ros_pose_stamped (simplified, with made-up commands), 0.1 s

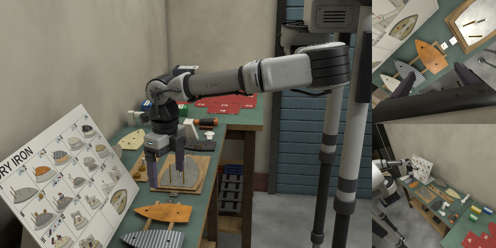R 585 302 919, 0 0 -100, -43 -90 0, 96. Base. Camera 361 1179 1399, 18 -92 -36, -98 -18 -3
pose: {position: {x: 0.5846, y: 0.3023, z: 0.9194}, orientation: {x: -0.975, y: 0.221, z: -0.002, w: 0.001}}
gripper: {position: 0.0960}
base: {forward: 0.0000, left: 0.0000, turn_left: 0.000}

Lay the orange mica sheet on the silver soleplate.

pose: {position: {x: 0.5832, y: 0.3122, z: 0.8979}, orientation: {x: -0.999, y: 0.052, z: -0.001, w: 0.001}}
base: {forward: -0.0001, left: 0.0000, turn_left: 0.000}
